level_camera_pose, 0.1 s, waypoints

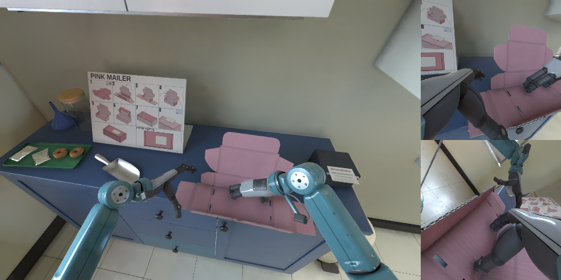R 126 545 287, 2 98 22, -98 -2 18, 81, tips 13 -2 124, 19 94 125, 4 94 125. L -67 526 299, 73 67 -14, -19 0 -98, 96, tips 16 36 106, 21 -130 107, 4 -130 109. Base. Head 10 44. Camera 1362, 0 69 72, 100 0 0
R532636322502598522402498518081t500500500i500500500m500500500 L483631325573567486481500402096t500500500i500500500m500500500 B500500500 E500500

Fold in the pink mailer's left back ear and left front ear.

R532640321501598521401497516077t503504501i502500500 L490637325573567485480500402096m500501500 E501501
